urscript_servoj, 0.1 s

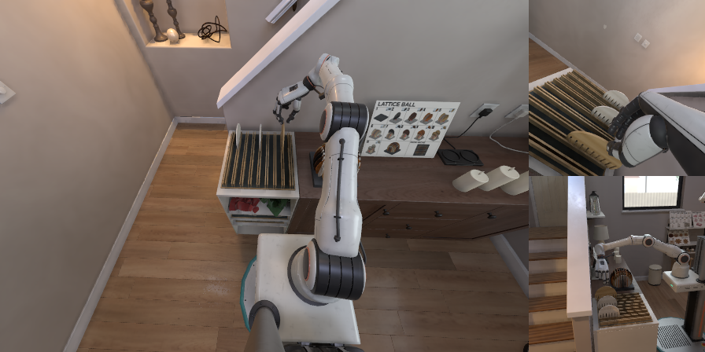R joints 6 57 46 9 100 -134, 765 72 194, 0 5 -100, 0 100 5, 12, tips 21 50 176, 33 83 178, 9 83 178, -14 57 93, -31 56 84. Torso joints 578. Base. Camera 13 159 811, 54 2 -84, 3 -100 0
servoj([0.1018, 0.9988, 0.8051, 0.1574, 1.7459, -2.3372])
rq_move(232)
set_thumb([0.021, 0.050, 0.176])
set_index([0.033, 0.083, 0.178])
set_middle([0.009, 0.083, 0.178])
set_ring([-0.014, 0.057, 0.093])
set_little([-0.031, 0.056, 0.084])
set_torso([0.578])
set_base([0.000, 0.000, 0.0000])

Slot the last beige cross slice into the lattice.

servoj([0.1025, 1.0136, 0.8191, 0.1734, 1.7167, -2.3431])
set_little([-0.030, 0.056, 0.084])
